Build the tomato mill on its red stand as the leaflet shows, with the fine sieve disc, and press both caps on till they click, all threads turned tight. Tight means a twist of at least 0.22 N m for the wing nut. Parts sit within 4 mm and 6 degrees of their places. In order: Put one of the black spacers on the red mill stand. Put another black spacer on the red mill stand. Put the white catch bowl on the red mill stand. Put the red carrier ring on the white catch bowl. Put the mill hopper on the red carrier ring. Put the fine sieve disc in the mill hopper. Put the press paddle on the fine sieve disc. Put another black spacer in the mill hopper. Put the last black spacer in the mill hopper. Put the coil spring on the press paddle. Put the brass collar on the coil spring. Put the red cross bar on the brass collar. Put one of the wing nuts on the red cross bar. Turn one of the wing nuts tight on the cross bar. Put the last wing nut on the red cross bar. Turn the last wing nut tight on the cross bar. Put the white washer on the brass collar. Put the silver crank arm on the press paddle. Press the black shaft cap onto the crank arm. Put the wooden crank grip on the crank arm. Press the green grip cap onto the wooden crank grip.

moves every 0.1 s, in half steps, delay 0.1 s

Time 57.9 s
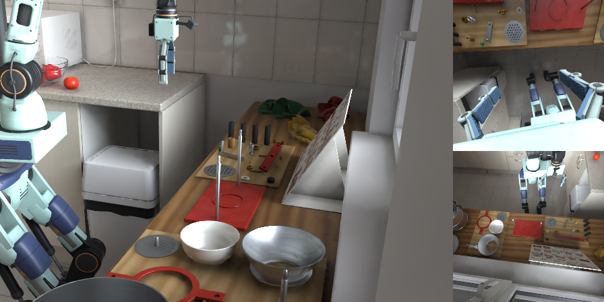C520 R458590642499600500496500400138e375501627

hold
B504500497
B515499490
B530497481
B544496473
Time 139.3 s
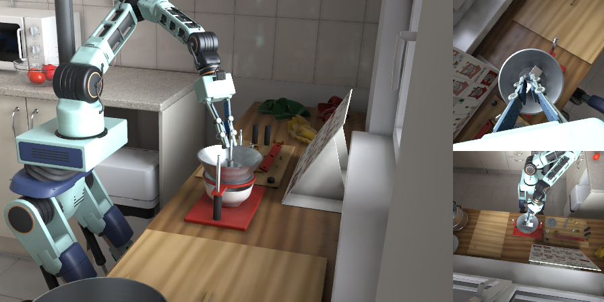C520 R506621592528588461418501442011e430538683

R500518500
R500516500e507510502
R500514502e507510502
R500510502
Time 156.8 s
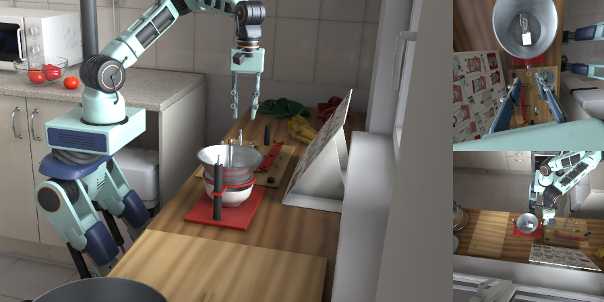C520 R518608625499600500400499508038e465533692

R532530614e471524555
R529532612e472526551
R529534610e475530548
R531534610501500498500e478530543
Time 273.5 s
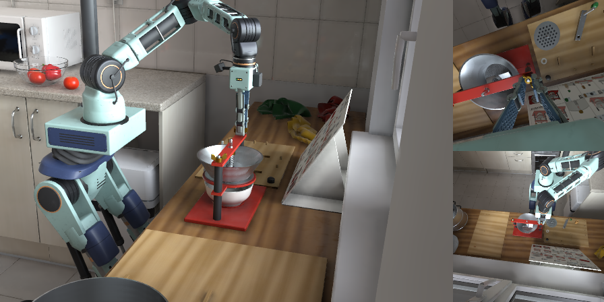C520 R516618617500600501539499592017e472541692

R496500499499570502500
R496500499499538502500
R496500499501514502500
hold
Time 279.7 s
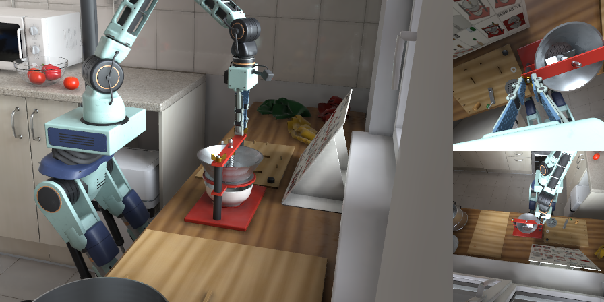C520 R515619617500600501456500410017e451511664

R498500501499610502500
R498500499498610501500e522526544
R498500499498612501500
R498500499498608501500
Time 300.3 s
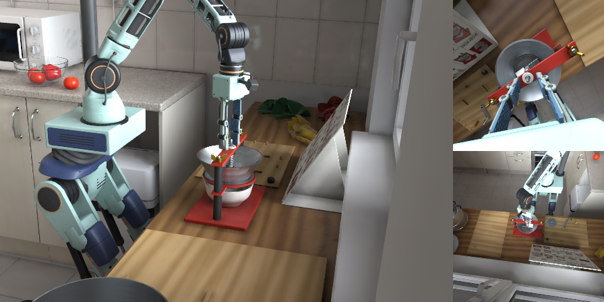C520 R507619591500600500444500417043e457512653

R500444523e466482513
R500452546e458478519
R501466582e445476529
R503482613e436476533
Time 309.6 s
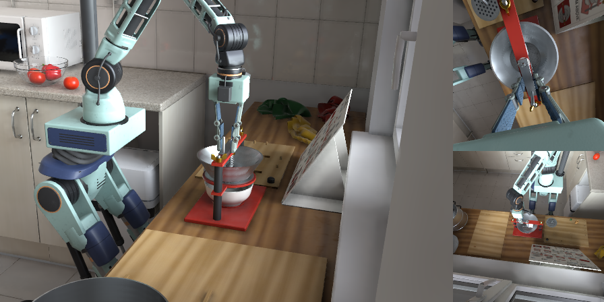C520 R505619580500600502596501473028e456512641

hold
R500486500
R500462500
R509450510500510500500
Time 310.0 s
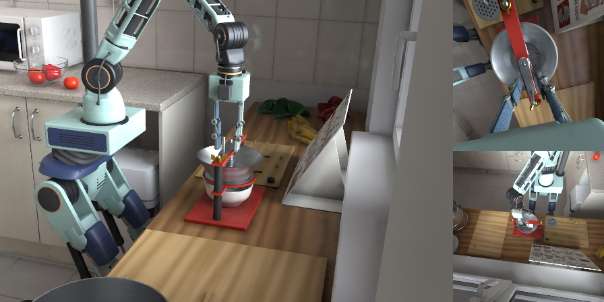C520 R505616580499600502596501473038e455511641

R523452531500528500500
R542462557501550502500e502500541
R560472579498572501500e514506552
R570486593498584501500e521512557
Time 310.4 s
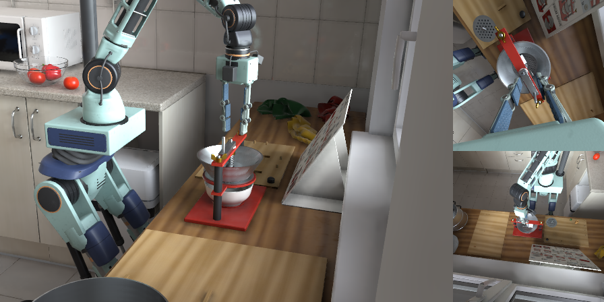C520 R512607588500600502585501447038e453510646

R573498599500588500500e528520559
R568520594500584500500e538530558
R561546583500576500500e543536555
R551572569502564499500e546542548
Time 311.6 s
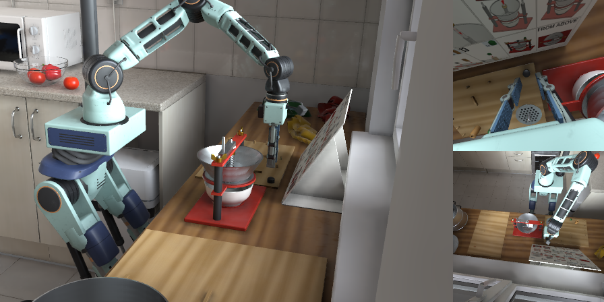C520 R541647628499600500477500403038e478537674

R501514502500502500500
hold
R499502498
hold
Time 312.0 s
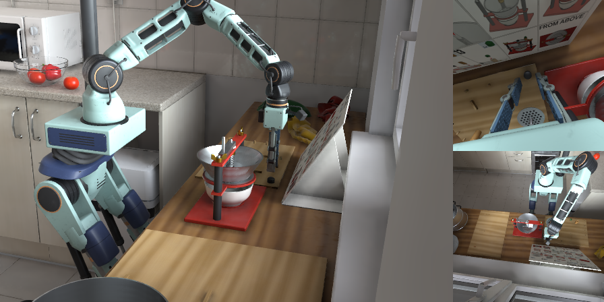C520 R541650629499600500475500403038e479538674

R500500500
hold
R501510502
R499528502
R497540505
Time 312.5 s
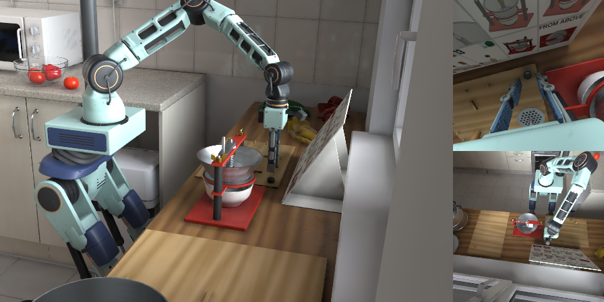C520 R542651629499600500475500403038e480539674

R497538505499500498500
R499530502
R500522500
R500514500
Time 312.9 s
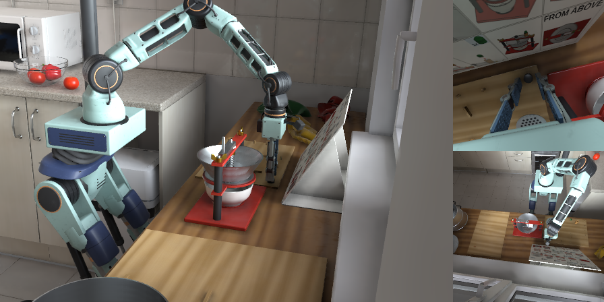C520 R541658629500600500475500403038e481542674

R500508500
hold
hold
hold
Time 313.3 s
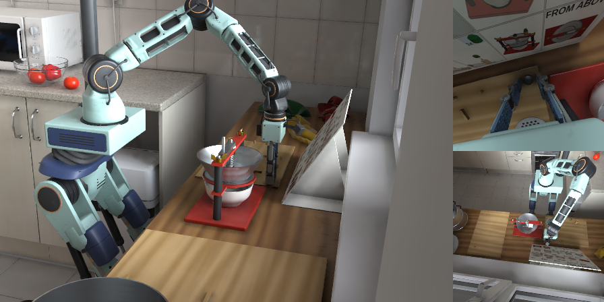C520 R541661629500600500475500403038e482543674

R500500500500500500476
hold
hold
hold
hold
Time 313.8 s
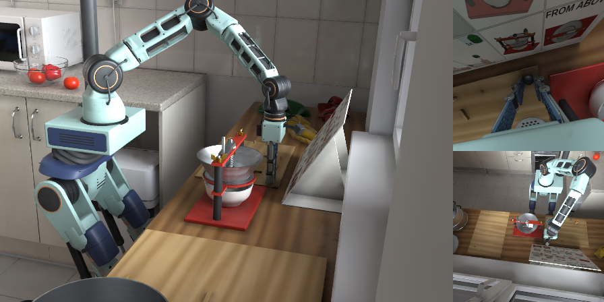C520 R541661629500600500475500403024e482543674

hold
hold
hold
R500474500
R499446496e483476505
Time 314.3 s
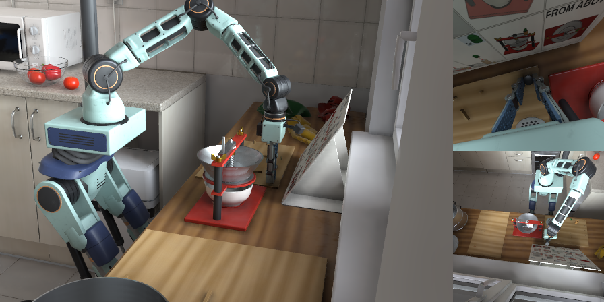C520 R541660629500600500475500403023e482543674

R491424488e475464500
R484412479e469454494
R475400467e463448487
R469396461e460450481
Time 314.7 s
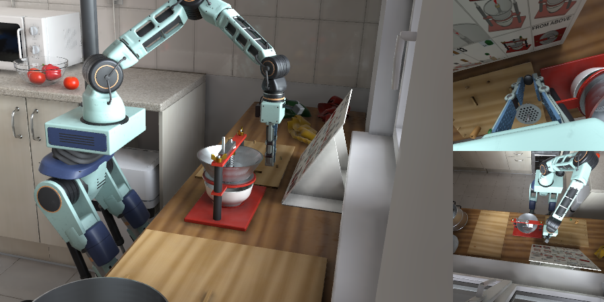C520 R539642626501600500475500403023e476534674

R468394457e460450480
R468394455e461454477
R465400451e462458475
R459410445e466464472
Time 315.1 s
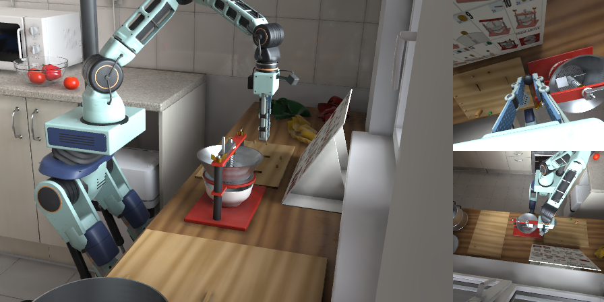C520 R532619616501600500475500403023e467523670

R446438427e473470468
R438470413e482478463
R439486417e488484464
R449492431
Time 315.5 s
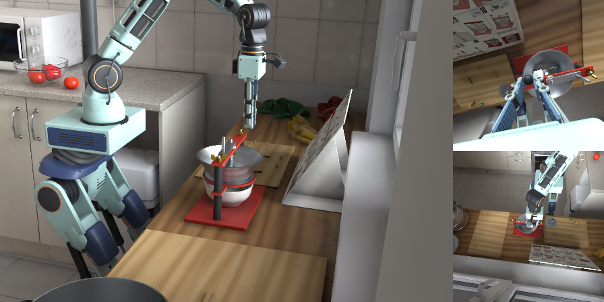C520 R519608600501600501475501403023e460516662

R463502452
R478512473
R493510489
hold
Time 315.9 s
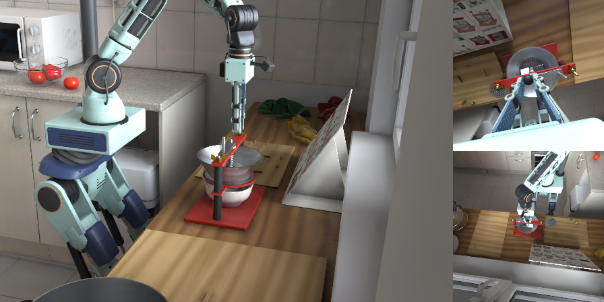C520 R512608591500600501475501403023e459514657

hold
hold
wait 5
R484506496
R471512491
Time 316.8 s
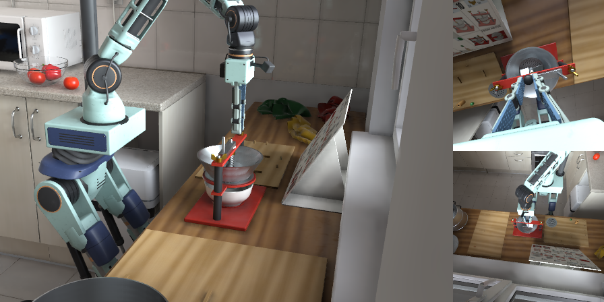C520 R512608591500600500475500403023e459514657

R476516494
R489518497
R498518501
R498516501
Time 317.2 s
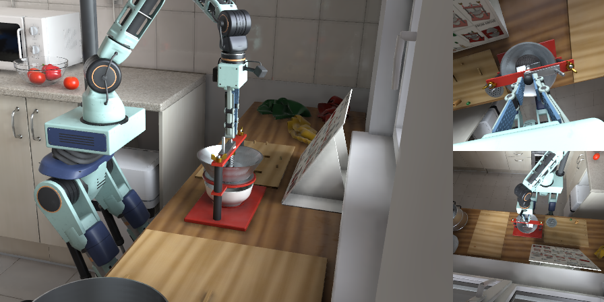C520 R508612590500600500475500403023e458513656

R500512500
R500510500
R500510500
R500514500
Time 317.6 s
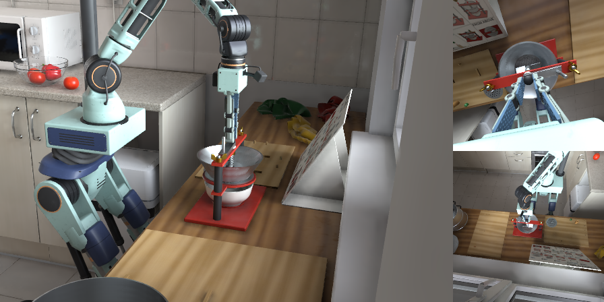C520 R508614590500600500475500403023e459514656

R500518500
R500518500
R500520500
hold
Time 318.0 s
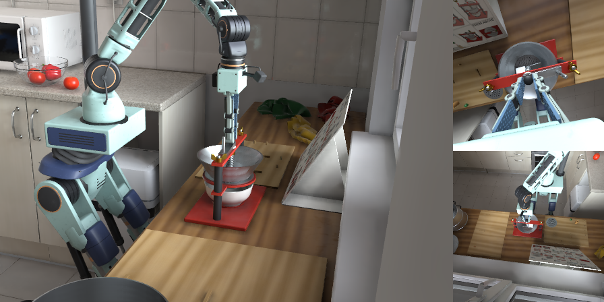C520 R508615590501600500475500403023e459514656

hold
R499512502
R499504502
R500498500e503504505
R500494500
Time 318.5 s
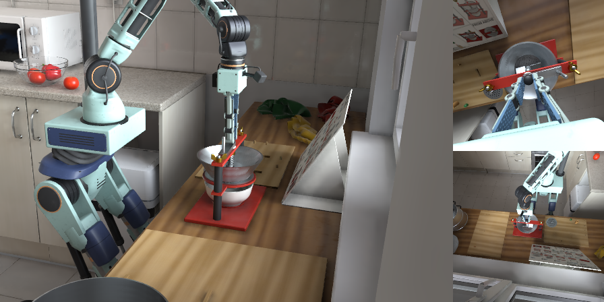C520 R508615590501600500475500403023e459514656

hold
hold
R500500500
hold
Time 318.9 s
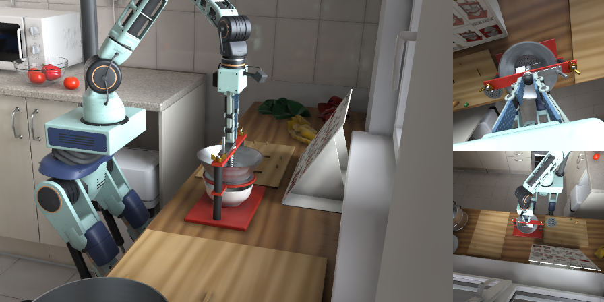C520 R508615590500600500475500403023e459514657

hold
hold
R500498500500500500516
R500496500
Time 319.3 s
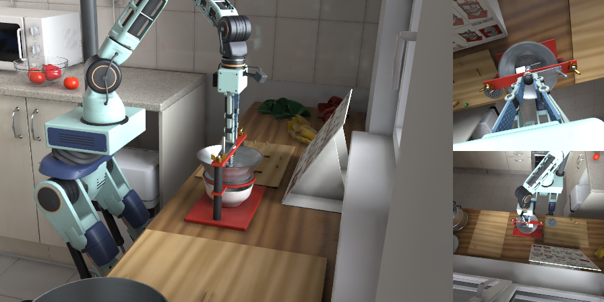C520 R508615590500600500475500403023e459514657

R498494501
hold
R500498500
R500482500
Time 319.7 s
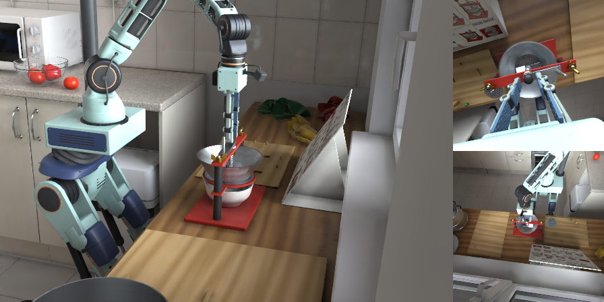C520 R508614590500600500475500403039e459514657

R501458502
R499454529
R501468566
R502480597e450482544
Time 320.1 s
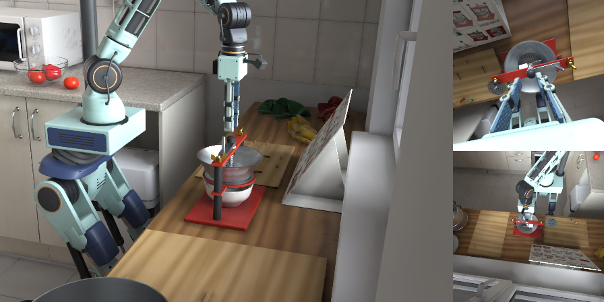C520 R508606594501600500475500403039e454511658

R503488613e444484548
R502498619e445484541
R502506619e451488535
R504516617e462494535
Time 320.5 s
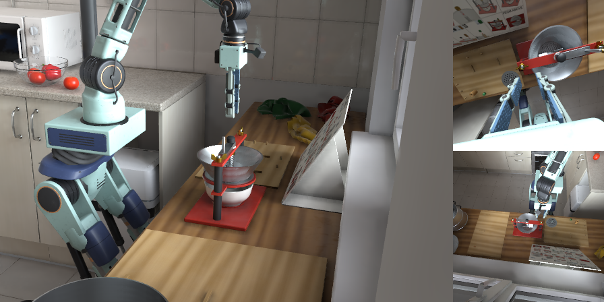C520 R508604619501600499475500403039e442507667

R504526617e470500537
R502536611e481506540
R502546611e488512542
R504552609e495516545
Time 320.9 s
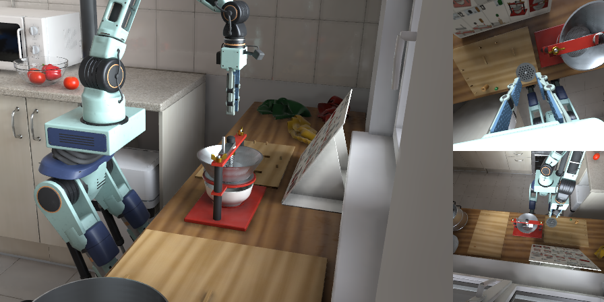C520 R509611644500600499475499403039e435507676

R503554605e498520546
R501554605e500522548
R500554603e501524549
R501556607e503528551
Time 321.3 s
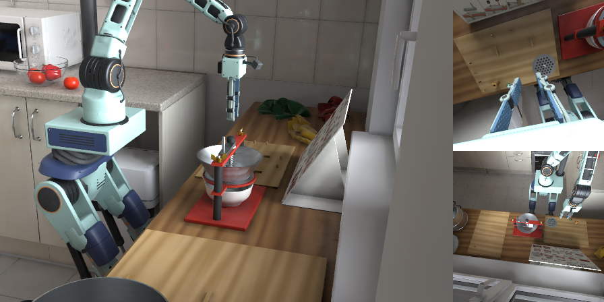C520 R509623667500600499475499403039e434512687

R504556609e503534551
R503554607e503536551
R501552605504500499500e503538551
R501548597
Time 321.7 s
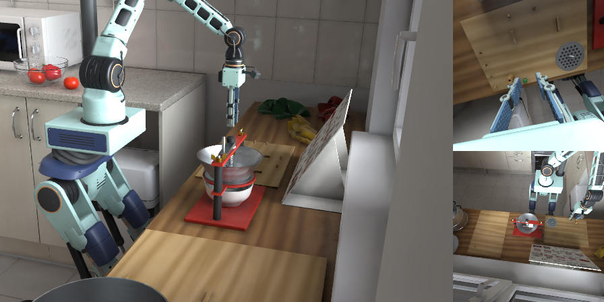C520 R510635691500600499475499403039e435519699

R503544582
R502534555
R501526527
R501516510
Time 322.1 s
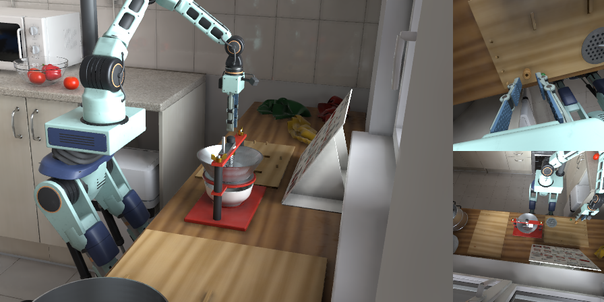C520 R510644706500600499475499403039e436527708

R502508501
R500504500
hold
hold
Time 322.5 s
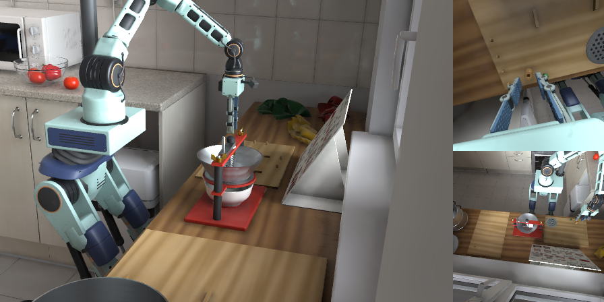C520 R510646707500600500475500403039e437528708

R500522500500500500503
R500542500
R500546500e515526517
R499536498
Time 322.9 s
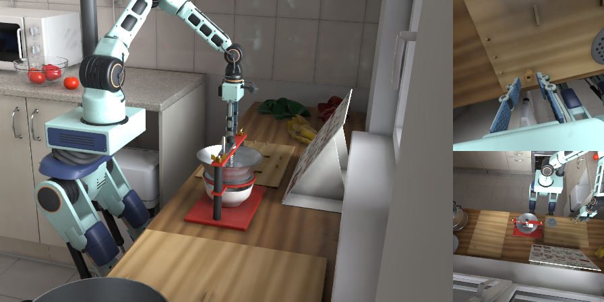C520 R510652707500600500475500403042e438530710

R500526500500500500500
R500520500
R500512500
R500506500
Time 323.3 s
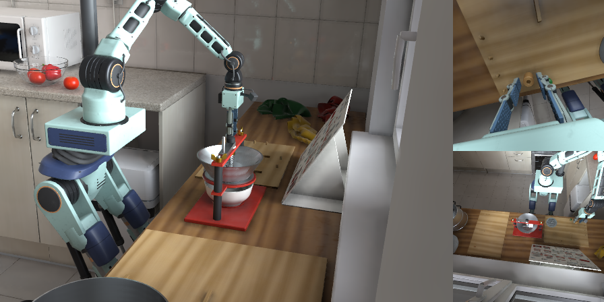C520 R510657707500600500475500403042e441534712

hold
hold
hold
R499500498500500500477
hold
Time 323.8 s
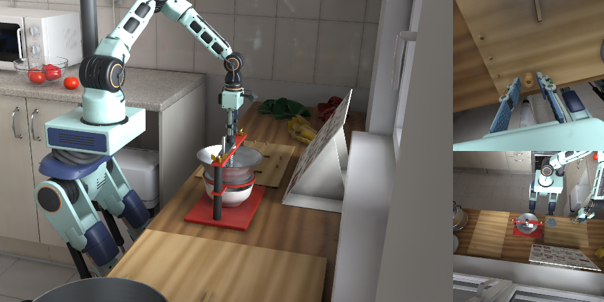C520 R510658707500600500475500403042e441534712

R500500500
hold
hold
hold
R500500500500500500492
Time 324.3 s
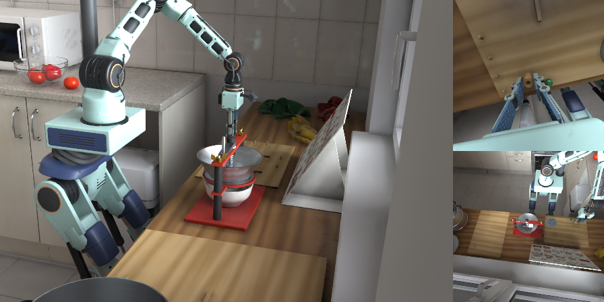C520 R510658707500600500475500403025e441534712

hold
hold
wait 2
R500472492
R500444477
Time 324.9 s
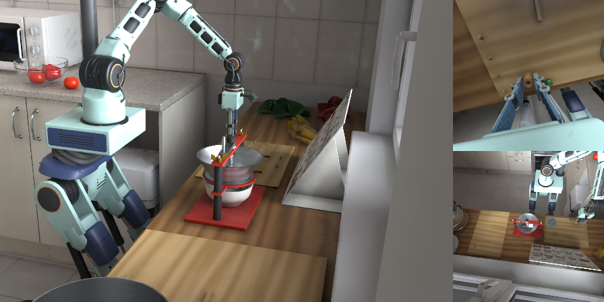C520 R510658707500600500475500403025e441534712

R498432445
R498434414e490452455
R498434397e493452448
R497436395500500500500e496456445
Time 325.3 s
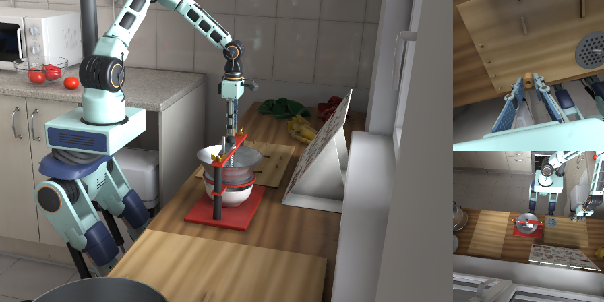C520 R510644695500600501475501403025e438524704

R498438397e494460446
R497436395e494462444
R498436397501500502500e496468445
R499436395e497470447
